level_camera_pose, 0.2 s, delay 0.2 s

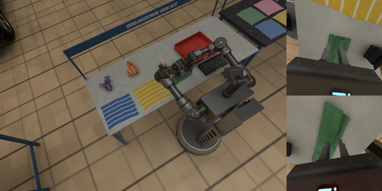R 328 1348 919, 0 100 -1, 93 -1 -37, 27. L 210 1337 834, -2 100 2, -52 -3 85, 25. Base. Camera 1407, -8 89 45, 100 9 0
R582837480500600499593499463027 L553834458498600502448497585025 B500500500

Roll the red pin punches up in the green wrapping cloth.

R585838479500600499578500438027 L557837459500600500446500584025
